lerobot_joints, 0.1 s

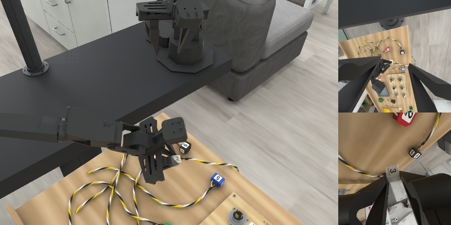R joints 54 50 50 19 42 -12, 432 112 900, 19 63 -75, -85 49 20, 19. L joints 47 -2 80 4 93 25, 306 189 1121, 5 -15 -99, 38 92 -12, 52. Camera 770 -185 1539, -53 44 -72, 62 78 1
{"right_j1.pos": 53.6, "right_j2.pos": 50.0, "right_j3.pos": 50.3, "right_j4.pos": 19.5, "right_j5.pos": 42.0, "right_j6.pos": -12.0, "right_grip.pos": 29, "left_j1.pos": 46.7, "left_j2.pos": -1.8, "left_j3.pos": 80.1, "left_j4.pos": 4.0, "left_j5.pos": 93.4, "left_j6.pos": 25.1, "left_grip.pos": 79}

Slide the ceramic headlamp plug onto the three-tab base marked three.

{"right_j1.pos": 51.0, "right_j2.pos": 50.0, "right_j3.pos": 47.6, "right_j4.pos": 29.6, "right_j5.pos": 48.5, "right_j6.pos": -11.6, "right_grip.pos": 14, "left_j1.pos": 44.7, "left_j2.pos": -0.5, "left_j3.pos": 83.9, "left_j4.pos": 6.4, "left_j5.pos": 83.1, "left_j6.pos": 10.0, "left_grip.pos": 79}
